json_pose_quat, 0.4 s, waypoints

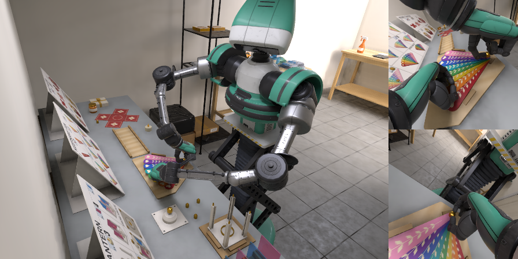R 300 -95 24, 2 -1 -100, -100 1 -2, 3, tips 17 34 105, 19 59 107, 7 44 68, -10 41 60, -21 40 55. L 421 -34 11, -27 -22 -94, -19 97 -17, 0, tips 18 -38 105, 19 -56 108, 6 -43 74, -10 -40 66, -21 -39 60. Base. Camera 800 742 747, -47 -73 -49, -86 51 6
{"right": {"position": [0.300, -0.095, 0.024], "rotation": [0.001, -0.702, 0.712, -0.010], "gripper": 0.003, "thumb": [0.017, 0.034, 0.105], "index": [0.019, 0.059, 0.107], "middle": [0.007, 0.044, 0.068], "ring": [-0.010, 0.041, 0.060], "little": [-0.021, 0.040, 0.055]}, "left": {"position": [0.421, -0.034, 0.011], "rotation": [0.148, 0.082, -0.981, 0.100], "gripper": 0.000, "thumb": [0.018, -0.038, 0.105], "index": [0.019, -0.056, 0.108], "middle": [0.006, -0.043, 0.074], "ring": [-0.010, -0.040, 0.066], "little": [-0.021, -0.039, 0.060]}, "base": [0.000, 0.000, 0.000]}

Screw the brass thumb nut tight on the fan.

{"right": {"position": [0.299, -0.096, 0.022], "rotation": [0.001, -0.406, 0.914, -0.005], "gripper": 0.000, "thumb": [0.019, 0.042, 0.101], "index": [0.020, 0.049, 0.102], "middle": [0.007, 0.044, 0.064], "ring": [-0.010, 0.042, 0.057], "little": [-0.021, 0.041, 0.052]}, "left": {"position": [0.421, -0.034, 0.008], "rotation": [0.148, 0.082, -0.980, 0.100], "gripper": 0.001, "thumb": [0.017, -0.034, 0.108], "index": [0.018, -0.056, 0.108], "middle": [0.006, -0.043, 0.073], "ring": [-0.010, -0.041, 0.066], "little": [-0.020, -0.039, 0.059]}}
